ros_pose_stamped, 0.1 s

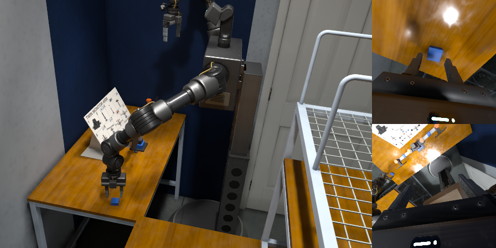R 329 -80 1481, 0 0 -100, -40 -92 0, 110. L 474 496 852, 0 0 -100, -98 -20 0, 54. Base. Camera 34 1718 2013, 9 -86 -50, -99 -14 7
right_pose: {position: {x: 0.3295, y: -0.0801, z: 1.4811}, orientation: {x: -0.979, y: 0.206, z: 0.000, w: 0.002}}
right_gripper: {position: 0.1100}
left_pose: {position: {x: 0.4739, y: 0.4955, z: 0.8523}, orientation: {x: -0.775, y: 0.632, z: -0.002, w: 0.001}}
left_gripper: {position: 0.0540}
base: {forward: 0.0000, left: 0.0000, turn_left: 0.000}

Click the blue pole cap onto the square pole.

right_pose: {position: {x: 0.3296, y: -0.0803, z: 1.4811}, orientation: {x: -0.979, y: 0.206, z: 0.000, w: 0.002}}
left_pose: {position: {x: 0.4730, y: 0.4954, z: 0.8261}, orientation: {x: -0.775, y: 0.632, z: -0.002, w: 0.001}}
